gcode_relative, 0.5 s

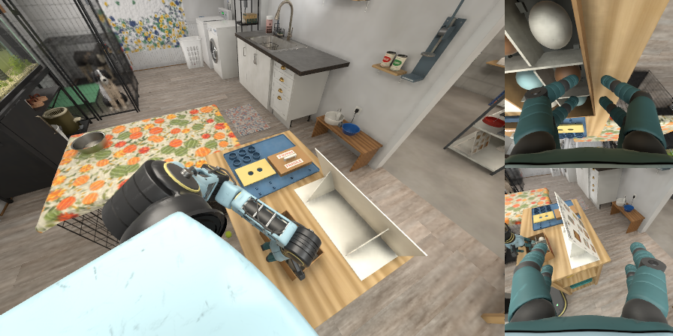R 476 -287 391, 47 74 -49, 84 -55 -2, 112, tips 19 -66 131, 19 66 131, -19 66 131, -19 -66 131. L 277 153 77, 4 32 -95, -98 21 3, 30, tips 18 24 131, 19 -22 131, -19 -24 131, -19 24 131. Base. Head 52 49. Camera 100 59 707, 41 52 -75, 78 -62 0

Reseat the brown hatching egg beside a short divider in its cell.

T2 G91 G1 X-1.7 Y-0.6 Z8.6 A0.0 B0.0 C0.0 S36.7
T2 M100 (index) 0.0 -2.2 0.8
